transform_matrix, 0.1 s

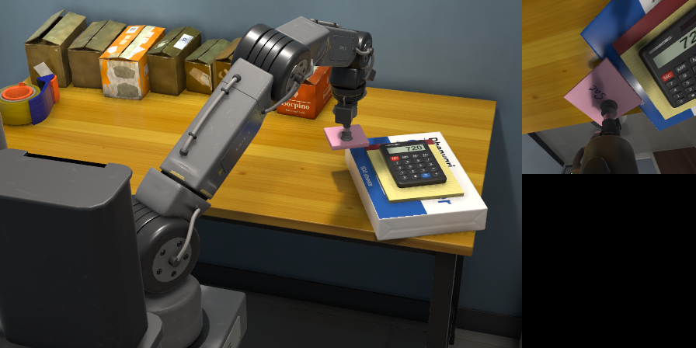R 629 -178 115, 0 0 -100, -1 -100 0, 0. Base. Camera -872 -482 1001, 80 26 -54, 29 -96 -3
matrix: 1.000 -0.010 0.002 0.629 -0.010 -1.000 0.000 -0.178 0.002 0.000 -1.000 0.115; gripper: 0.000
base: 0.000 0.000 0.000

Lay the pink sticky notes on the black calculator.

matrix: 1.000 -0.010 0.002 0.629 -0.010 -1.000 0.000 -0.178 0.002 0.000 -1.000 0.116
base: 0.000 -0.049 0.001
